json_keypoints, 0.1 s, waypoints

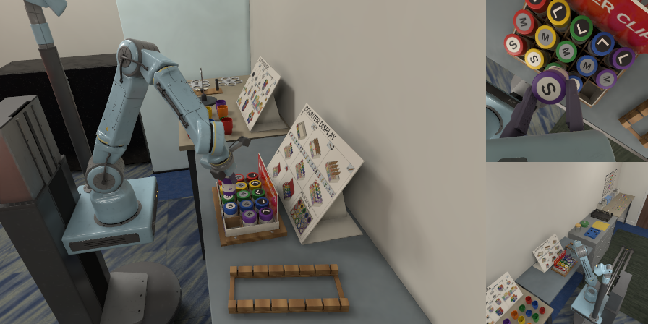R 469 -188 155, 30 30 -91, 71 -70 0, 41. Base. Camera 388 -971 694, 12 84 -52, 98 -17 -4
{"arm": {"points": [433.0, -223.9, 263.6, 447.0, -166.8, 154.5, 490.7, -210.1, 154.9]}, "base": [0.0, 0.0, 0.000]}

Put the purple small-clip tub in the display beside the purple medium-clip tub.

{"arm": {"points": [430.1, -301.3, 248.5, 446.8, -247.3, 139.5, 484.2, -283.8, 139.6]}, "base": [-0.1, 0.5, 0.000]}
